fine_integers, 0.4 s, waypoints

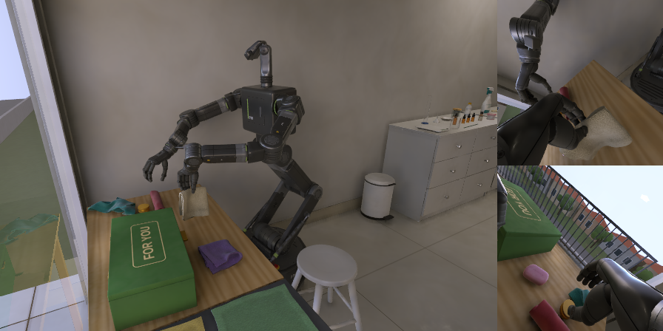R 631 -40 875, 26 6 -96, 94 21 26, 48, tips 14 15 125, 21 78 125, 4 78 125, -13 79 122, -28 81 109. L 540 160 866, 4 0 -100, 15 99 0, 4, tips 17 -41 123, 22 -60 126, 4 -58 125, -13 -52 122, -28 -54 109. Base. Camera 1001 1274 1419, -53 -77 -35, -82 57 -1
63128,-3995,87472,18535,23074,3113,4787,1438,1545,12468,2116,7821,12517,384,7843,12527,-1257,7882,12174,-2793,8113,10935,53965,15982,86564,2267,30934,-20,381,1678,-4059,12265,2179,-6047,12597,435,-5834,12538,-1292,-5229,12213,-2793,-5412,10934,0,0,0

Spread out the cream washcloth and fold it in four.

63137,-4011,87462,18564,23070,3118,4792,1453,1568,12469,2112,7819,12514,389,7784,12520,-1252,7821,12174,-2786,8070,10931,54128,20225,86686,2403,30934,-26,0,1906,-6577,11045,2011,-4115,11831,470,-4954,12129,-1285,-5182,12198,-2783,-5455,10935,0,1,-1
